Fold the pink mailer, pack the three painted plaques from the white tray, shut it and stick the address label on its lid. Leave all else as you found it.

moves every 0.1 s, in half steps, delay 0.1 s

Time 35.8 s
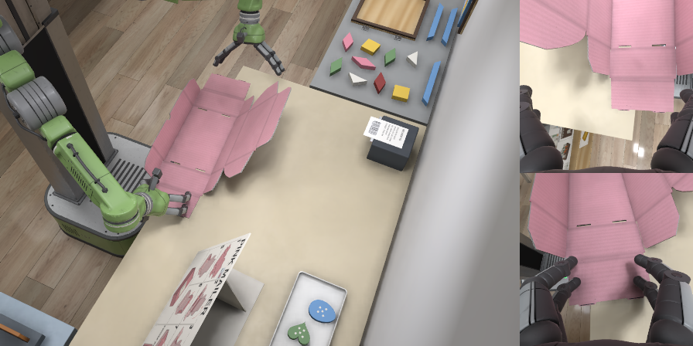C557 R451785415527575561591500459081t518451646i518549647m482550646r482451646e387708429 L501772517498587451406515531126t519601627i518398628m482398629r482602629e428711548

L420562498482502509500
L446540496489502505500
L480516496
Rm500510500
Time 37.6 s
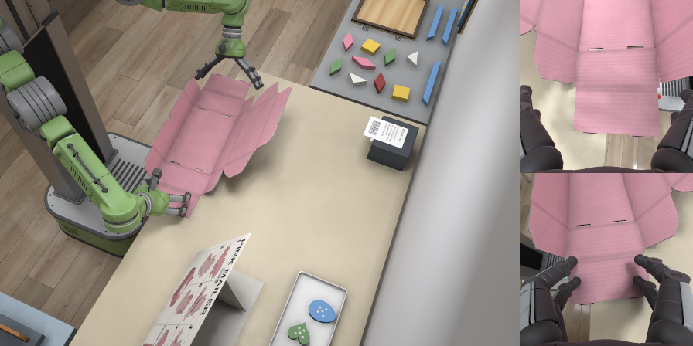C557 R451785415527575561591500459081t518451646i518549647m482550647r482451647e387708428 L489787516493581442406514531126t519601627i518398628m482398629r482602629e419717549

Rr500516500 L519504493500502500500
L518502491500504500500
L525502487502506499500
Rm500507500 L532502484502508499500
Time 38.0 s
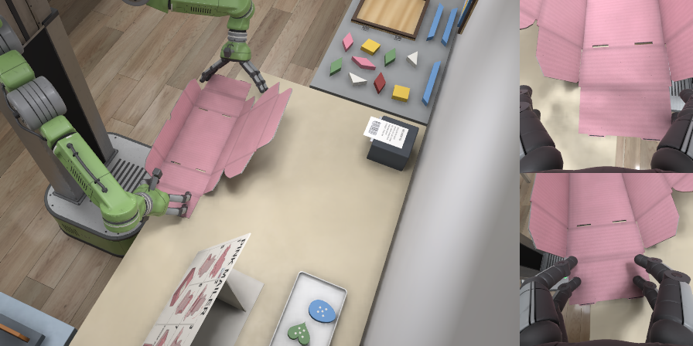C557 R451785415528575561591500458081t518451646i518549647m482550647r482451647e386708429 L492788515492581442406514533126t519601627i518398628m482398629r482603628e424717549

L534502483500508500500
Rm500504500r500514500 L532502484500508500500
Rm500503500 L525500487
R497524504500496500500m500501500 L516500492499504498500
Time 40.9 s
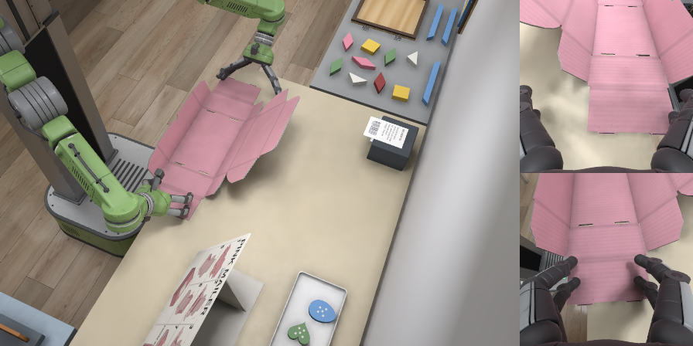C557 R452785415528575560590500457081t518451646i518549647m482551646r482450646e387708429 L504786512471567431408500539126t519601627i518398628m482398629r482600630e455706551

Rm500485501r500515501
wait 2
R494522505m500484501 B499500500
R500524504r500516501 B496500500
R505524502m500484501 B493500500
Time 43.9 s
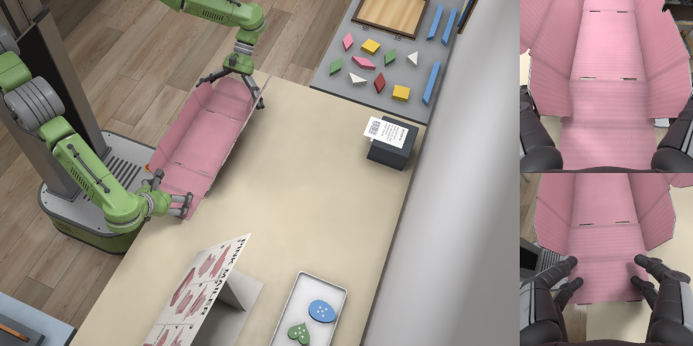C557 R452785415528575560591500458082t518451646i518549647m482546647r482455646e386706426 L489786499473570434408500538126t519602627i518398629m482398629r482600630e436710547

Rm500496501r500506501 L489490488495498503500
L472494503
Rm500497501r500505502 L476498505r500503498
Rm500498501 Li500501501
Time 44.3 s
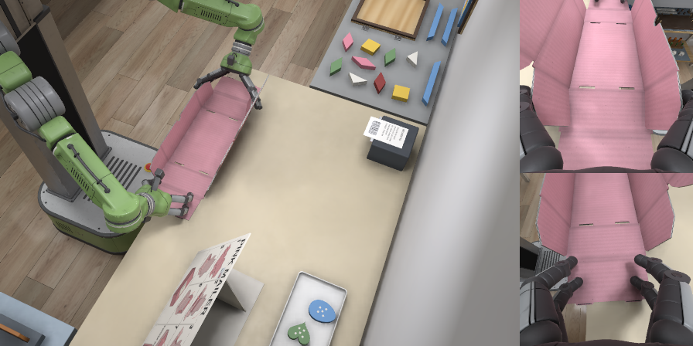C557 R452785415528575560591500458082t518451646i518549647m482546647r482454646e386706426 L486783498472567431407500538126t518600627i518397628m482398629r482600630e434711547

Rm500499501r500504502 Lr500504498
Rr500503501
Rm500500501r500502501
Rr500502501 Lr500498501
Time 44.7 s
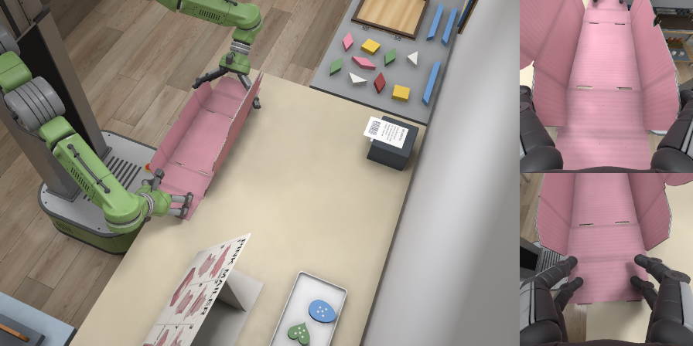C557 R452785415528575560591500459082t518451646i518549647m482546647r482454647e386706426 L486783498472567431407500538126t518600627i518397628m482398629r482605626e433711548

Rm500501500r500501501 Li500502502r500495505
Rm500502500r500500501 Lr500487511
Lr500487510
Rm500503501r500499502 Li500503502r500490508
Rm500504501r500498502 Li500504503r501500500
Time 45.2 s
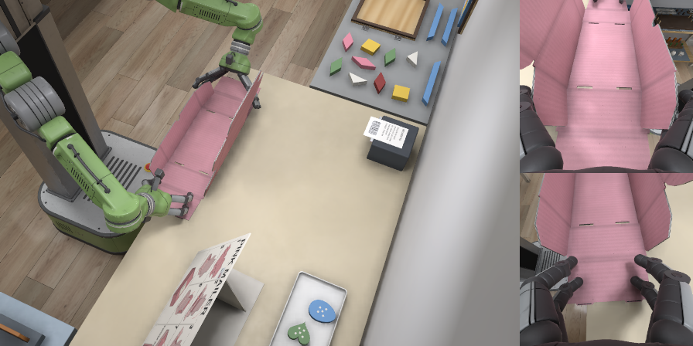C557 R452785415527575560591500459082t518451646i518549647m482546646r482454646e386706426 L486783498472567431407500538126t518600627i518397628m482398629r482596635e433711548

Lr502505496
Rm500505501r500497501 Li499503502r503505496
Rm500506501r500496501 Li499501501r503502499
Rm500507501r500495501 Li498500500r503498502
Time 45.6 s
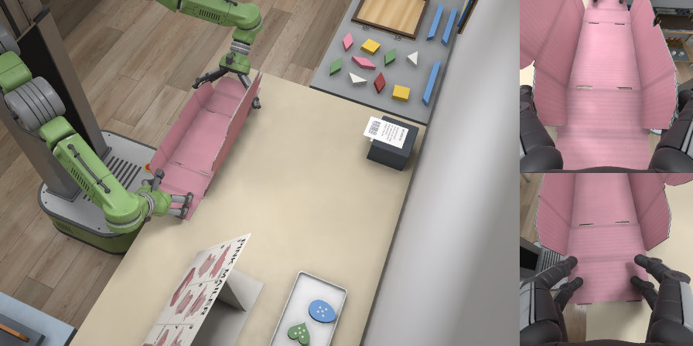C557 R452785415527575560591500459082t518451646i518549647m482546646r482454647e387706426 L486783498472567431407500538126t518600627i518399630m482398629r482597633e433711548

hold
Rm500508500r500494501
Rm500509500
Rr500493501
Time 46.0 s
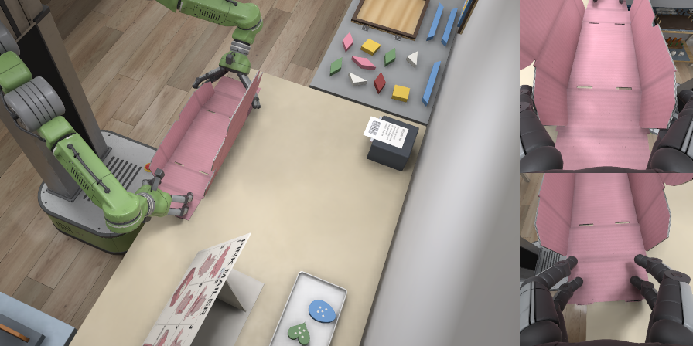C557 R452785415528575560591500458082t518451646i518549647m482546647r482454647e386706426 L486783498472567431407500538126t518600627i518399629m482398629r482597634e433711548

Rm500510500r500492501 Lm500504504
Rm500511500 Lm500510508
Rr500491501 Lm500513509
Rm500512500r500490501 Lm500513509
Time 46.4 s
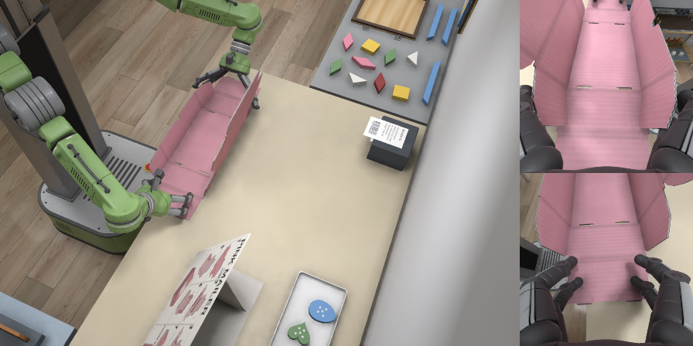C557 R452785415528575560591500459082t518451646i518549647m482546647r482454647e386706426 L486783498472567431407500538126t518600627i518399629m482404634r482597634e433711548

Rm500513500 Lm500514508
Rr500489501 Lm500514507
Rm500514499r500488500 Lm500515507
Rm500515499r500487500 Lm500515506
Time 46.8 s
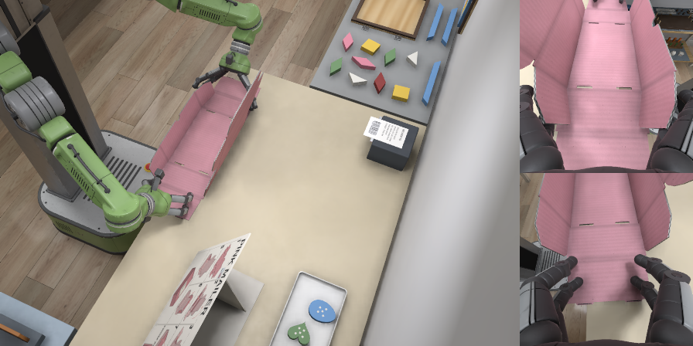C557 R452785415528575560591500459082t518451646i518549647m482546647r482454647e386706426 L486783498472567431407500538126t518600627i518399630m482419643r482597634e433711548

Lm500515505
Rm500512499r500487500 Lm500515505
Rr500487500
Rm500509500r500486500
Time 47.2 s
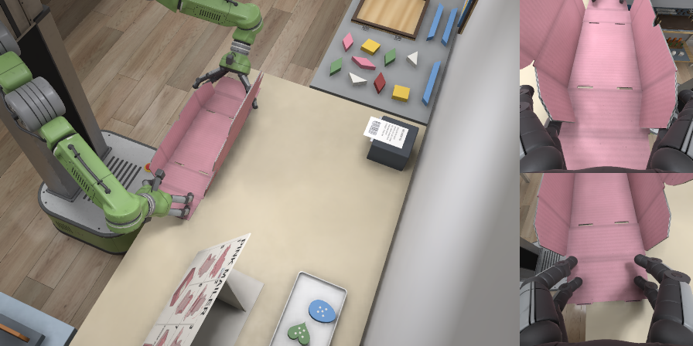C557 R452785414528575560591500458081t518451646i518549647m482553646r482453647e387706426 L486783498472567431407500538126t518600627i518399630m482434648r482597634e433711548

hold
Rm500506500r500486500
Rm500505500r500485499
Rm500504500
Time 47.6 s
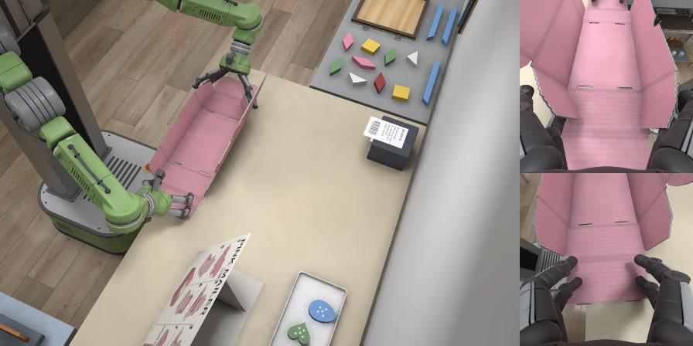C557 R453785414528575560591500458081t518451646i518549647m482553646r482453647e387706426 L486783498472567431407500538126t518600627i518399630m482436649r482597634e433711548

hold
Rm500503500r500485499
Rm500503501r500485500
Rm500502501
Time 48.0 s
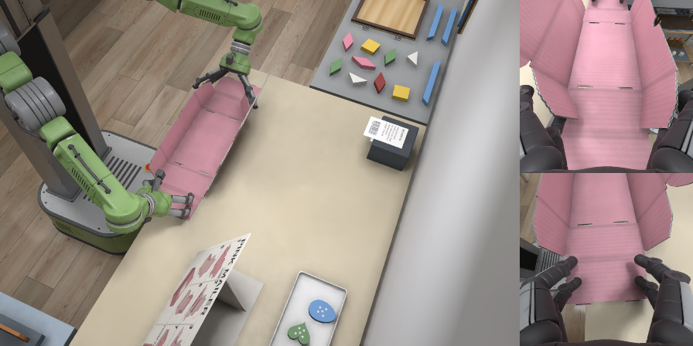C557 R453785414528575560591500458081t518451646i518549647m482552646r482452646e386706426 L486783498472567431407500538126t518600627i518399630m482436649r482597634e433711548

Rr500484500 Lr500502498
Rm500501500 Lr500497502
hold
Rm500500501
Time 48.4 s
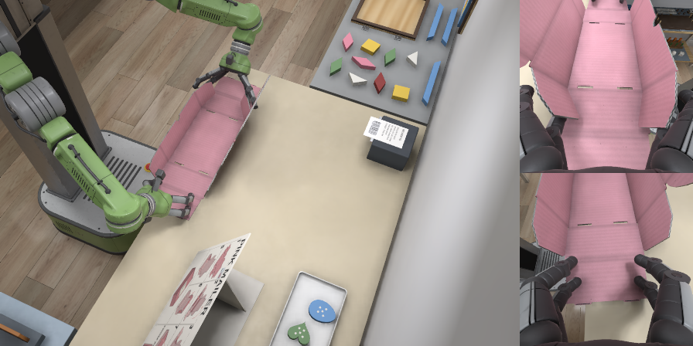C557 R453785414528575560591500458081t518451646i518549647m482552647r482451647e386706426 L486783498472567431407500538126t518600627i518399630m482436649r482594636e433711548

Lm501505501r501503497
Rm500500501 Lm501505501r501506495
Rm500499500 Lm501505501r501507495
Rm500499500
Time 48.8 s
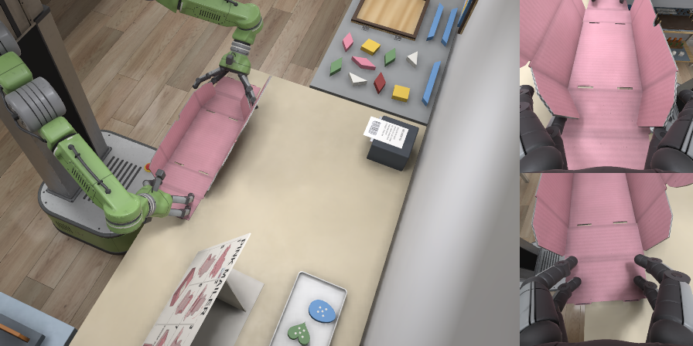C557 R453785414528575560591500458081t518451646i518549647m482551647r482451647e387705426 L486783498472567431407500538126t518600627i518399630m482437649r482592638e433711548

hold
Rm500498501
Rr500485499
Rm500497501
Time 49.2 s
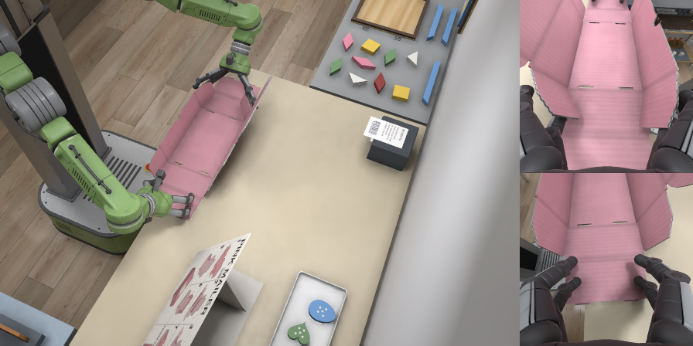C557 R453785414528575560591500458081t518451646i518549647m482551647r482451647e387705426 L486784498472567431407500538126t518600627i518399630m482437649r482597634e433711548

hold
Rm500497500
Rm500496500 L486500503
L471500508
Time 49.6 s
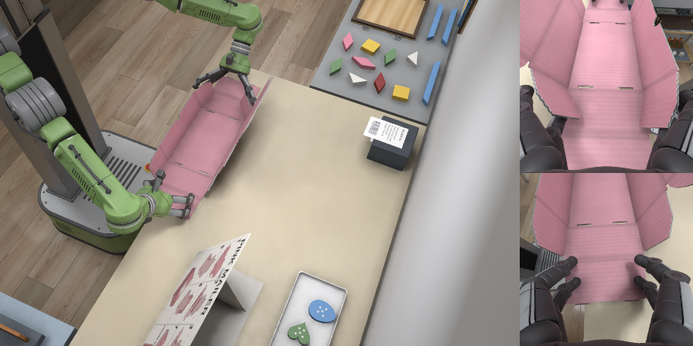C557 R453785414528575560591500458081t518451646i518549647m482551647r482450647e387705426 L486783498472567431407500538126t518600627i518399630m482437649r482597634e433711548

L472500507
Rr500486499
Rm500496501 L496498497t500499500m500504501
Rm500495501 Lm500504500
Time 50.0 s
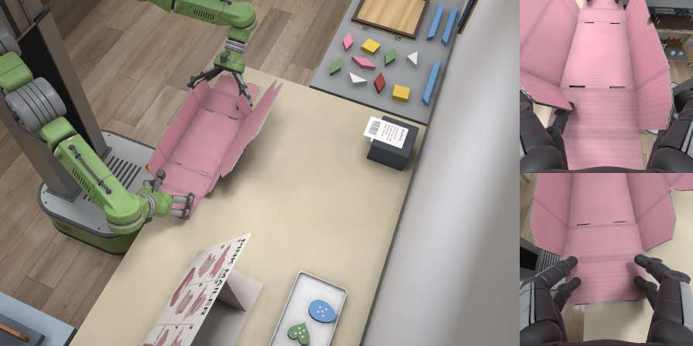C557 R453785414527575560591500459081t518451646i518549647m482551646r482450646e387705426 L482783500472567431407500538126t518600627i518399629m482440650r482597634e428712549

Rr500486499 Lm500504500r500503497
Rm500495501 Lt500501500m500504500r500496503
Lm500504500r500493505
Rm500494500 Lm500504500r500494505
Lm500504500r500488507
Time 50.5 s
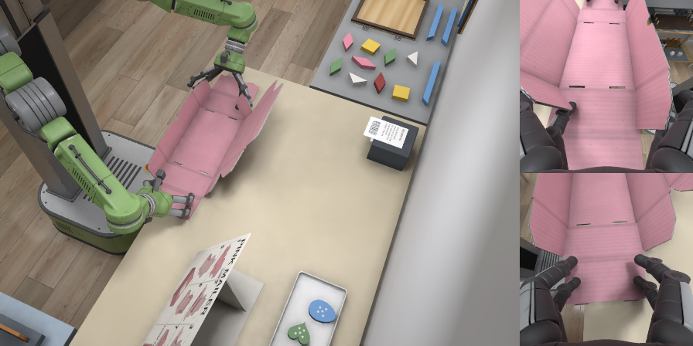C557 R453785414528575560591500458081t518451646i518549647m482550647r482450646e387705426 L482783500472567431407500538126t518600627i518399630m482444650r482593637e428712549

Rr500487499 Lm500504500r500487507
Lm500504500r500485507
Rm500493501 Lm500504500r500485506
Rr500488500 Lm500504500r500485506
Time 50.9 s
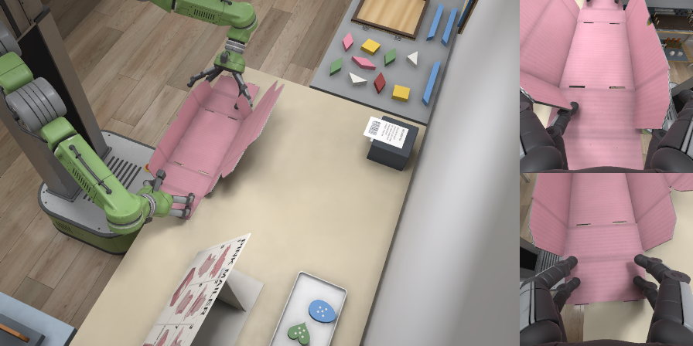C557 R453785414528575560591500458081t518451646i518549647m482550646r482450646e387705426 L482784500472567431407500538126t518600628i518399630m482448650r482576646e428712549

Lm500504500r500485505
Lm500504500r500488503
Rm500492501 Lm501504500r501495501
Lm502502499r501501499
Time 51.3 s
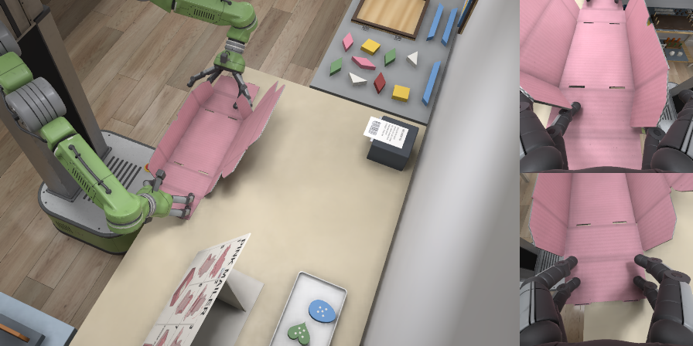C557 R453785414528575560591500458081t518451646i518549647m482550646r482450646e387705426 L482784500472567431407500538126t518600628i518399630m482451650r482562651e428712549

Rr500488500 Lm500495500r500500501
Lm500490499r500499500
Rm500491501r500489501 Lm500487499
Lm500490499
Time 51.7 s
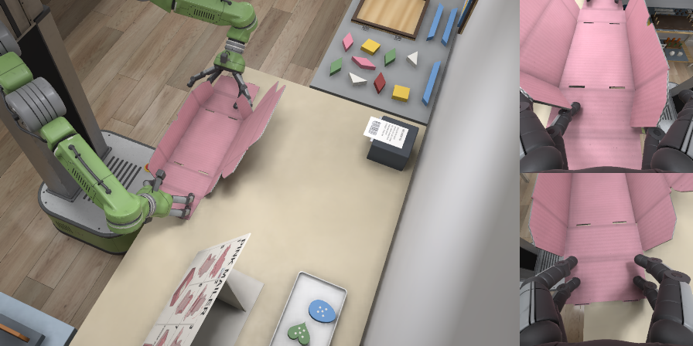C557 R453785414528575560591500458081t518451646i518549647m482550646r482450646e387706426 L482784500472567431407500538126t518600628i518399630m482448649r482562651e428712549

Lm500495500r500501500
Lm500497500
Rr500490500 Lm500497500
Rm500491501 Lr500498500
hold
Rm500490500
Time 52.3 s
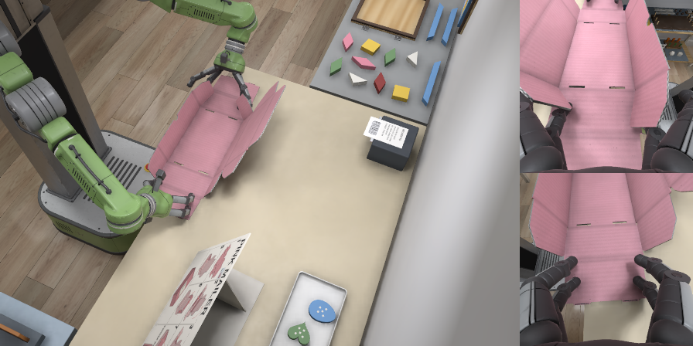C557 R453785414528575560591500458081t518451646i518549647m482550647r482450647e387705426 L482784500472567431407500538126t518600628i518399629m482437648r482561651e428712549

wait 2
Rr500491500 L503492496500498500500
L508486494
L516492487
L523502484
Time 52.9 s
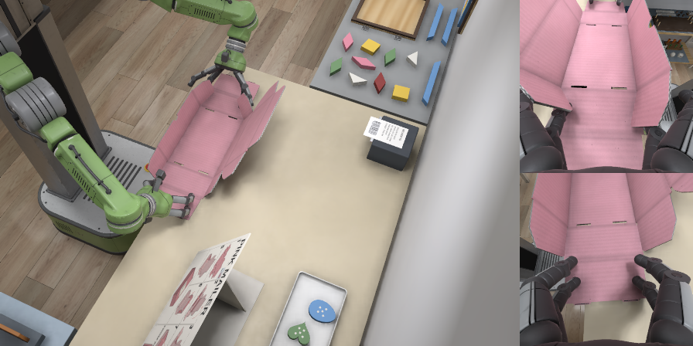C557 R453785414528575560591500458081t518451646i518549647m482549647r482450647e387705426 L483782499473567431407500537126t518600628i518399630m482436648r482561651e428712549

L517504489
Rm500493501
Rr500492500 Lm500499501
Rm500494501 L498498496
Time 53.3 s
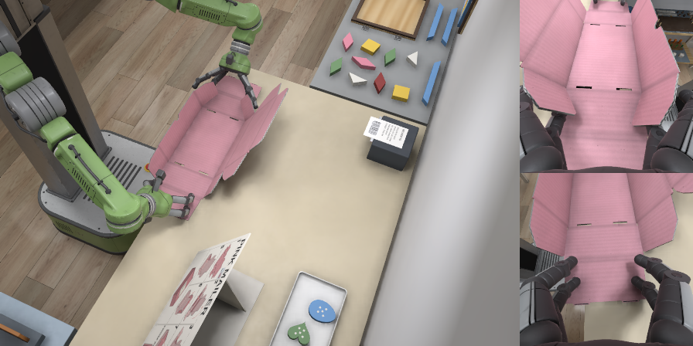C557 R453785414528575560591500458081t518451646i518549647m482547646r482450647e387705426 L486783497472567431407500537126t518600628i518399630m482436648r482564650e432711548

L504500494
Rm500494501 L524504481502510499500
Rm500494501r500492500 L539508467502520499500
Rm500495501 L525504461500520500500
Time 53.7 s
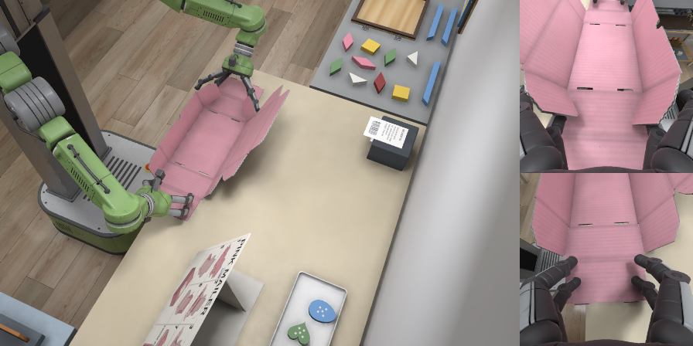C557 R453785414528575560590500457082t518451646i518549647m482547646r482451647e386706426 L489783495469567433409500542126t518600628i518399630m482435649r482564650e437710546

Rm500496501 L497502468500516500500
Rm500498501 L468500489501508497500
Rr500495500 L447500506m500500499
Rm500501501 L452502502500490500500i500501501r500499500
